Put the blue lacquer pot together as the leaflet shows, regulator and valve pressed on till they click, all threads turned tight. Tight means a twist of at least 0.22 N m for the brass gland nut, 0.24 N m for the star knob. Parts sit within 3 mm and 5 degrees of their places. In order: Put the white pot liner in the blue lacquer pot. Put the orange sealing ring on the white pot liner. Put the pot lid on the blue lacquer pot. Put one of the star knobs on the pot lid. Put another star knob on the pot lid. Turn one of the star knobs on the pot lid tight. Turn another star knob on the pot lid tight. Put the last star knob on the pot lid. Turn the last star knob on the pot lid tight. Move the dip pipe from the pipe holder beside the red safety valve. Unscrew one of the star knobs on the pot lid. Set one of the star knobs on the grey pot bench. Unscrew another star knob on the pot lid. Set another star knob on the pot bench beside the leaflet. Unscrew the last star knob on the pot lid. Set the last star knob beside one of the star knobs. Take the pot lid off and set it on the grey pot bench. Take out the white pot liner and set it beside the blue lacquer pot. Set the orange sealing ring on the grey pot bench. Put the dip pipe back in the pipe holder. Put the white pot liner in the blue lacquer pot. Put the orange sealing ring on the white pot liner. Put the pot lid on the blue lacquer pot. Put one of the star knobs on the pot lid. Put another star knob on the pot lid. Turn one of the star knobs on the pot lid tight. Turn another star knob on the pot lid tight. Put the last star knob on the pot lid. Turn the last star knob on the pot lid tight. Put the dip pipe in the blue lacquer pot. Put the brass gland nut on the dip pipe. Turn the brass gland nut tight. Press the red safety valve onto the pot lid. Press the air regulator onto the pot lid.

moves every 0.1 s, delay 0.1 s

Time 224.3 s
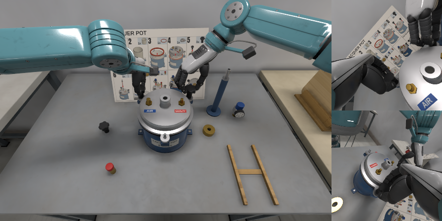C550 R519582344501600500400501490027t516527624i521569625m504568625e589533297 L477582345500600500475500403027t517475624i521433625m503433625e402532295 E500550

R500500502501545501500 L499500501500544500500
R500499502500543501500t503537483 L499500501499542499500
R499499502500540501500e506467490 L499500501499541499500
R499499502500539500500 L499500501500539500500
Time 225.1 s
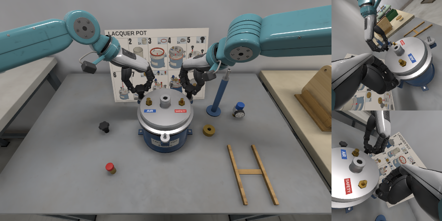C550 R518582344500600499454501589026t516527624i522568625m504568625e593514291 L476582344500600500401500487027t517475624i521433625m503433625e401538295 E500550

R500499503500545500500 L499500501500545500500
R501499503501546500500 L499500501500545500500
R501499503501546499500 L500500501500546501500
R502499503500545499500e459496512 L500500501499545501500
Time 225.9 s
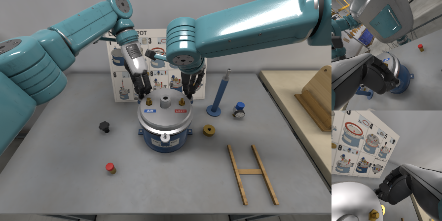C550 R518582345500600500563500578027t514526624i522567625m504568625e568513299 L476582345501600500449501586027t516474624i521433625m505433626e441537304 E500550

L500500500500502501500
hold
hold
R500500500500500500500
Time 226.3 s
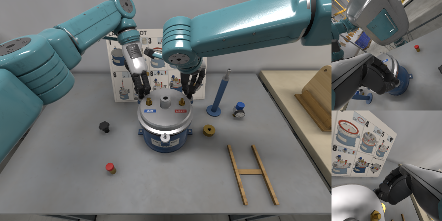C550 R518582345500600500564500577027t514526624i522567625m504568625e567513300 L476582345500600500450500587027t515474624i520433625m504433626e443537304 E500550

hold
hold
hold
R502500501500499500500t504531488i499481493m501490496 L501500501500498500500t501469489i500522492m501513495
R503499502500497500500t501512497i499493498m500496499 L501500501500496500500t500488497i500509498m500505498
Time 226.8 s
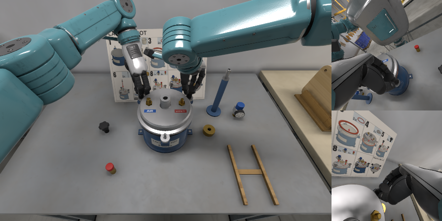C550 R518583345500600500563500577027t514526624i522568625m504568625e568513299 L476582345500600500450500586027t515474624i521433625m504432626e442537304 E500550

R503499502500495499500t500499500i500501500m500501500 L501500500500494500500t500501500i499500500m500499500
R502499502500493499500 L501500500500492500500t500501500i499499500
R501500501500488500500t499500500i500502500m500503500 L501500501500488500500t500501500i499498500m500498500
R501500500500481500500t499500499i500503500m500503500 L501500501500481500500t500501500i500498500m500498500
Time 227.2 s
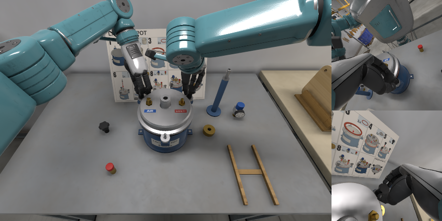C550 R518582345500600501554500584032t515522624i522569625m504569625e571513299 L476582345500600500440500580032t515477624i520430626m504430626e436538304 E500550

R501500500499467499500t499497499i500506500m500505500e529497493 L500501501501467500500t500505500i500495500m500495500
R501500500499455499500t499494499i500507500m500506500 L500500500501455500500t500508500i500492500m500494500
R501500499500448500500t499495500i500504500m500504500e544504486 L500499499500448499500t500505500e437507484
R501501498500447501500 L501500500500447499500t500502500i500498500
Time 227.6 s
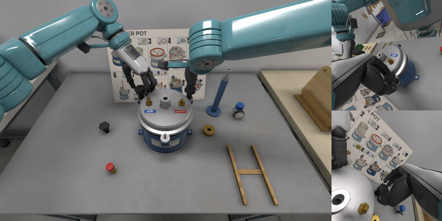C550 R518583345501600500499500600044t515517624i522576625m504575625e585513295 L477583345499600501406499533045t515483624i520423626m504425626e414542300 E500550

R501500499500450500500t500500501 L500500500500451499500t500499500
R500500500500455500500t501502500e522504490 L500499500500455498500i501502500e466492484
R500500500500458501500t501502500 L500500500500458498500
R500499500500460501500 L500500500500461499500
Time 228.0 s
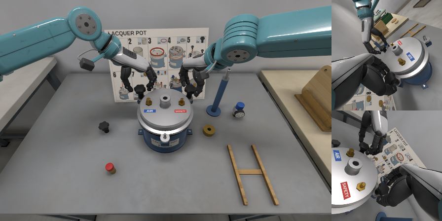C550 R518582345501600500431500573043t515517624i522576625m504575625e595516291 L477582345500600500408500460044t515483624i521424626m504424626e399538293 E500550

R501500500500462500500e508529503 L501500500500462499500
R501501501500460500500e503543507 L500500500500460500500e496492497
R501501500500456500500e493544511 L500500500500456500500
R501501500500453500500 L501499501500453499500
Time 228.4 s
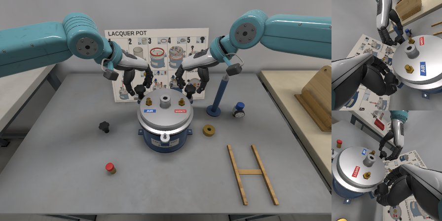C550 R519582345500600500404500529043t515517624i522576625m504575625e596531293 L477583345499600500440499420044t515483624i521424626m504424626e397535292 E500550

R500501500500450500500 L501499501500450499500
R500501500500447499500 L500500501500447500500
R500501500500446499500 L500500501500446500500
R500500499500448499500e439495516 L500500501500449500500e541496516
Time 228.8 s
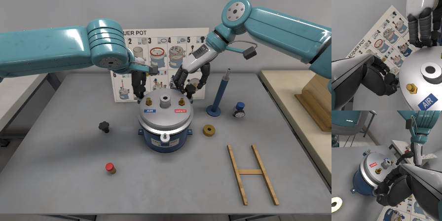C550 R519582345500600500410500456043t515517624i522576625m504575625e579537301 L477582345500600500511500401044t515483624i521424626m504424626e409534298 E500550

R500500499500453499500 L499500500500453501500
R500499501501458499500 L500500500500458501500e539491510
R500500500501473498500 L500500499500473501500
R500499500501489498500 L500499500500489501500
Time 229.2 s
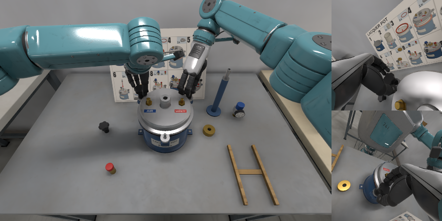C550 R519582344498600499448499415043t515517624i522576625m504575625e555535304 L477582345500600501562500422044t515483624i521424626m504424626e423531302 E500550

L500500499
hold
hold
hold
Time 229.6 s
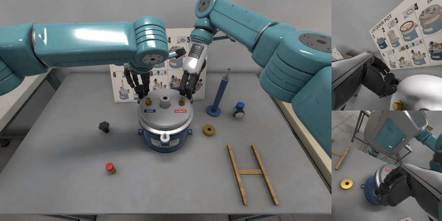C550 R519582345500600500450500414043t515517624i522576625m504575625e554535304 L477582345500600500564501423044t515483624i521424626m504424626e424531302 E500550

R500500500500502499500t500505500i499496500m500495500 L500500500500502499500t500495500i500506499m501506499
R500500500500504500500 L500500501500504499500
R500500500500505500500i500496500 L500500500499504500500i500506500m500506500
R501500500500505500500t500504500i500496500m500495500 L500500500499505500500t500496500i500504500m500505500e497496499
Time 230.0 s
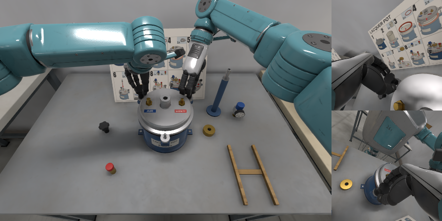C550 R519582344500600500445500416034t515522624i521571625m504571625e556535304 L477582345500600499560500420033t515478624i521430625m504430625e422531302 E500550

R500500500500506500500i500496500 L500500500500506500500t500496500i500504500m500504500
R500499500500507500500t500503500i500496500m501500500 L500500500501507500500t500501500i500505500m500505500
R500500501500510500500t500501500i500502500 L500500500500510500500t500499500i499500500m500501500
R501500501500513500500t501514497i500492498m500495498 L500500500500513500500t501484496i499509497m500505498
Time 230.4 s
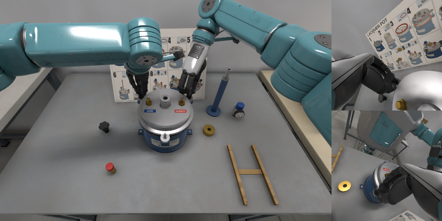C550 R519582345501600500437500422032t515524624i521570625m504571625e561536304 L477582345500600500551500414031t516479625i521432626m504433626e420530301 E500550

R500500500500516501500t503528491i499482495m500488497e526499498 L500500500500516500500t502468490i499518494m500509496
R500500500500520501500t504534486i499476492m500486495 L500500500500520500500t503459483i499525490m501513494
R500500500500529500500t503529489i499479493m501488496 L500500500500529500500
R500500501500539500500t503528490i499480494 L500500500500538500500t503460483i499525490m501514495e468500488
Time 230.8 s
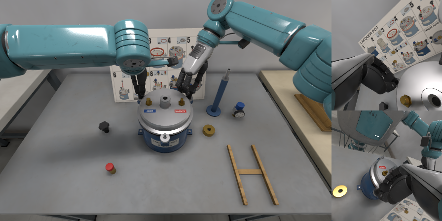C550 R519583345501600500416501445027t515527624i522569625m504569625e574536302 L477583345500600500523500403027t516475624i520433625m504433625e412531299 E500550

R500500501501544500500t503531488i498478493m501487496 L499500500500544500500
R500500501501545501500t504535485i498475491m500486495e545491483 L499500500500545500500
R500500501500545501500t504537484i498474491m500485495 L499500500500545499500
R500500502500545501500 L499500500500545499500
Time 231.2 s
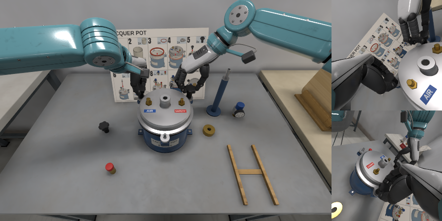C550 R519582344501600500400501506026t515527624i523568625m504568625e592533295 L477582345500600500460500408027t517475624i518433625m504434625e399532293 E500550

R500500502501544501500 L499500501500544500500
R500500502501542500500e510472490 L499500501500542500500t501461483i502526490
R500500502500540500500 L498500501500540499500
R500500502500539500500e497482498 L499500501499539499500
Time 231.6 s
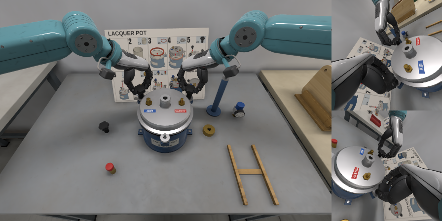C550 R518582344501600500422501563026t515526624i524567625m504567625e597523291 L477582345500600500414500448027t516475624i524434625m504433625e397535292 E500550

R500500502501541500500e494493502 L500500501499541500500
R500500502501544500500t505538483 L500500501500543500500i495524491m500515494
R501500503500545501500 L500500500500545500500
R501500503500545501500t506536485i496478492m501487495 L499500501500545500500
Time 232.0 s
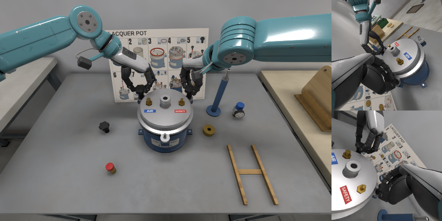C550 R518583345500600499472501596026t514526624i524567625m504568625e592520294 L477583345500600500400500507026t515474624i523433625m503433625e406540297 E500550

R501500503501546500500t507537484i496477491e466491513 L500501501500545500500
R502500503501546499500t508539482i496476490m500486494 L500501501500546500500i498527490
R500500501500500500500 L500500501500500500500
Rt510539483
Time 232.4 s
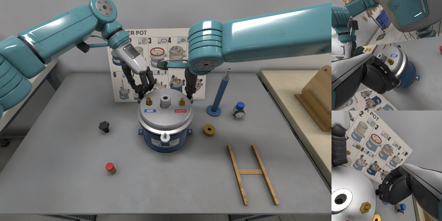C550 R518582344499600500506500600026t515526624i523567625m503567625e583518297 L476582345501600500408501540025t517474624i526433626m503434625e418541301 E500550

R501500500 Lt498462483i494526489m501512494
L500501500
hold
hold
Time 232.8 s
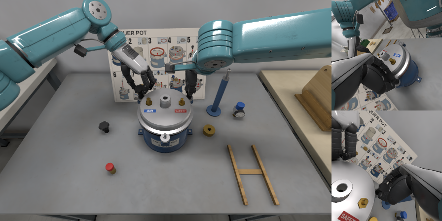C550 R518582345500600500504500600026t515526624i522567625m503567625e586519296 L476582344501600500408501538026t514474624i521433625m502433625e414542300 E500550

L501500502500505501500
L501500501500512501500
Rt505536485i498478492m502489496 L501500501500521501500e526492507
Rt506537484i498477491m502488495 L501500501500529501500
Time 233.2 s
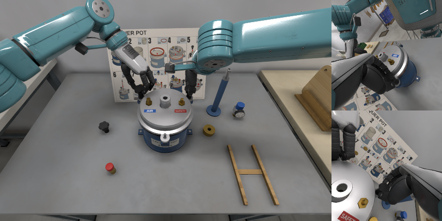C550 R518582344500600500504500600026t516526624i522567625m504567625e586519296 L476582345500600500418500557026t518474624i519432625m502434625e420540302 E500550

Rt506539483i498476491m501487495 L500500500500497500500t500463484i501528489m503514495
hold
Lt496462484m503512495
hold
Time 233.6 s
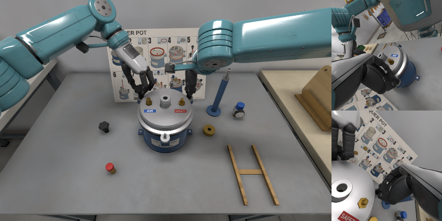C550 R518582344500600500504500600026t516526624i523567625m504567625e586519296 L477582345501600500413501550025t518474624i526433625m504434625e419540301 E500550

hold
hold
Le499495500
Le498488500
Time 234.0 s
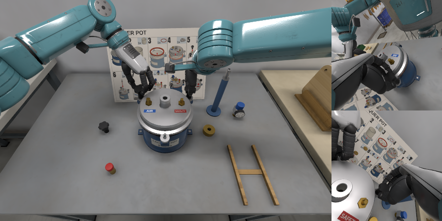C550 R518582344500600500504500600026t516526624i523567625m504567625e586519296 L476582345501600500413500550026t517474624i527434625m504434625e419540301 E500550

Le498485499
Le500484500
Le501483500
L499500498499502500500e503485500
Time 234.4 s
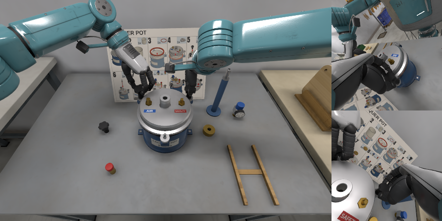C550 R518582344500600500504500600026t516526624i523567625m504567625e586519296 L476582345501600500413500549026t517474624i527434625m504434625e418533301 E500550

L499500498499508501500e511492502
L499500498499514501500
L499500498499516501500
L498500498500516500500
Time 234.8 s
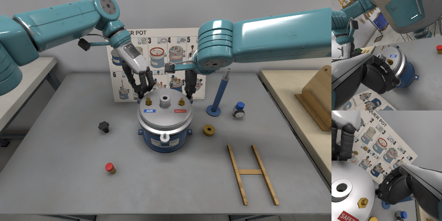C550 R518582344500600500504500600026t516526624i523567625m504567625e586519296 L476582345500600500421500561026t517474624i527434625m504434625e424532302 E500550

L498501498500513500500
R500500500 L500500500500496500500i493527488
hold
R499500500 L500500500500497500500
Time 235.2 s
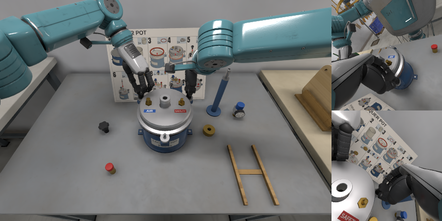C550 R518582344500600500504500600026t516526624i523567625m503567625e586519296 L477582345501600500422501562027t514474624i519433625m504433625e425532303 E500550

Rt505538483i497475490 Lt502462484i501527489m502515494
hold
R500500500500501500500t504534486i498478492m502488495 L501500502
R501500500500507500500t505533487i499479493m502489496
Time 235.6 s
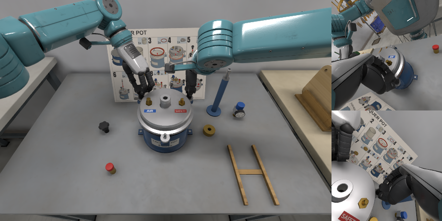C550 R518582344499600500505500600027t515526624i521568625m504567625e586519296 L477582345500600500422500562026t515475624i524433625m505434625e425532303 E500550

R501500501500512499500t505536484i500477491m502487495
R500500501500514499500t506538483i499475490
R501500501500514500500
R502500501500514500500t509538483
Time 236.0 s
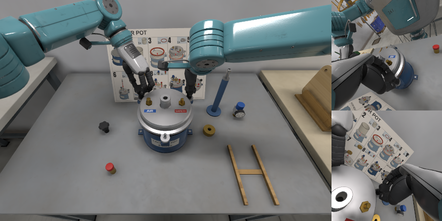C550 R518582344500600500522500598026t511526624i522567625m505568625e581519298 L477582345501600500422500562026t515475624i524433625m505433625e425532303 E500550

R502500501500515500500m500485494
R502499501500515500500
R503499501500514500500t513538483
R503499501500510499500e491495501
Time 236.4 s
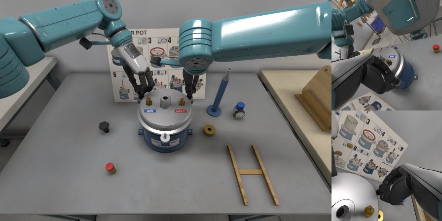C550 R518582345499600500541500591026t510526623i522567625m504569625e577519299 L477582345501600500422501562026t515475624i524433625m505433625e425532302 E500550

R503499501500507499500
R503499501500507500500 Lt501462483i496528488m500514494
R503499501500507500500t514539483
R503499501500506500500
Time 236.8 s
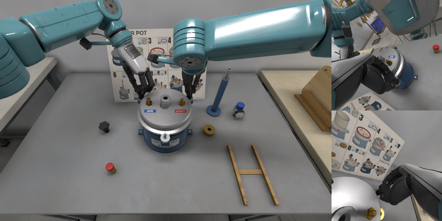C550 R518582345500600500548500588026t510526624i522567625m504569625e575519300 L477582345500600500422501563027t514475624i519433625m503433625e425532303 E500550

R503499501500506500500t515539482 Lt503462484i501527489
R503499501500506500500
R503499501500506499500
R503499501500506499500
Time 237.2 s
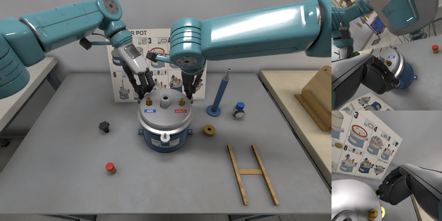C550 R518582345500600500553500585026t510526624i522567625m504569625e573519300 L476582345500600500422501563026t515475624i521433625m503434625e425532303 E500550

R501500500500500500500t516539482i497475490 L501500500500500500500
hold
R501500500
R501500500500501500500t517540482i500476491
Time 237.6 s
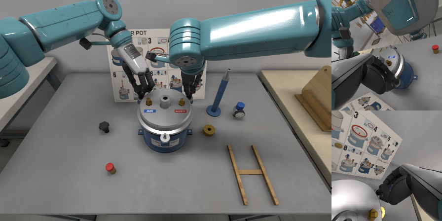C550 R518582345500600500551500586027t511526624i519568625m504568625e573519300 L476582344500600500422500563027t515475624i521433625m503434625e425532303 E500550

hold
Rt514533488i501481494m501488496 Lt501469489i499522492m501511496
Rt505513497i499492498m500495499 L501501501t500487497i500509498m501504499
R500501501t499500500i499500500m499500500 Lt500501500i500499500m500499500
Rt499499500i498501500m499501500 Lt500501500i500499500
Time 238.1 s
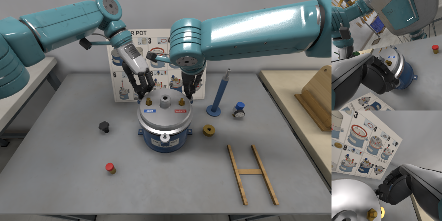C550 R518582345500600500551500586029t511524624i520568625m504569626e573519300 L476582345500600500422500563029t515476624i521432625m503433625e425532303 E500550

R500500500t500499500i499502500m500502500 L500499500t500501500i499498500m500498500
R500493500t501499500i499502500m500503500 L500492500t499502500i499498500m500498500
R500484500t501495500i499505500m500505500 L500483500t499505500i500495500m500495500
R502475500500499500500t503493500i500507500m500506500 L497475499500498500500t500510500i500489500m501489500
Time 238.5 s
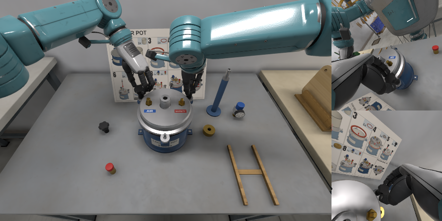C550 R518579345500600500552500585035t511522624i519572625m504572626e573517300 L476579345500600500422501563035t515479624i520428626m503430625e425531302 E500550

R504472500500497500500t503495500i501505500m500503500 L492473497500496500500i501489500m501489500
R512475500500493500500t503498500i502501500 L481485494500491500500i500494500m501493500
R519482500500488500500t502501500e529490488 L472500490500486500500t500502500i500499500e454495486
R526487500500484500500e537493485 L466512488500482500500i500501500e447500481
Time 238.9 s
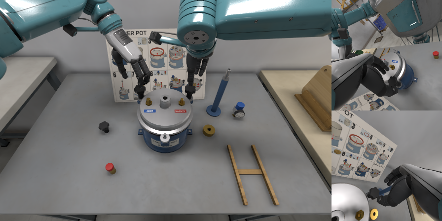C550 R523570345500600500543500590043t514517624i521576625m504575626e581513296 L469573342500600500415500552053t515487624i521419626m504420625e413527299 E500550

R528489500500482500500 L464515487500481500500e448503477
R529490500500482500500 L463517486499481500500t500499500e451505473
R529491500500482500500 L463517486499481500500
R529490500500482500500 L463521487500481500500
